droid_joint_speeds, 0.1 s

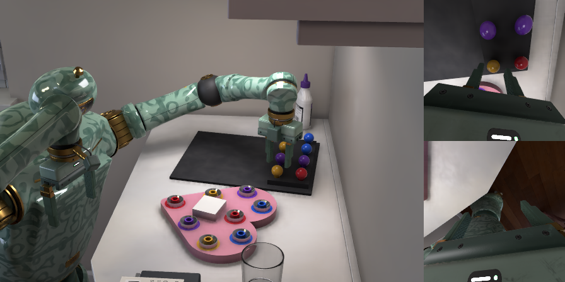R joints 155 48 -81 123 -91 133 -144, 369 -184 160, 0 0 -100, 0 -100 0, 110. L joints 135 47 -95 74 -129 134 61, 630 350 75, 0 1 -100, 99 -13 0, 45. Torso joints 102. Base. Camera 1093 -946 808, -41 80 -44, 89 46 -1

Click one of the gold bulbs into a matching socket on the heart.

[0.00, 0.02, 0.00, 0.01, 0.00, 0.00, -0.01, 0.00, -0.16, 0.05, 0.08, 0.12, 0.01, -0.14, 0.16, 0.59, 0.000, 0.000, 0.000, 0.00]
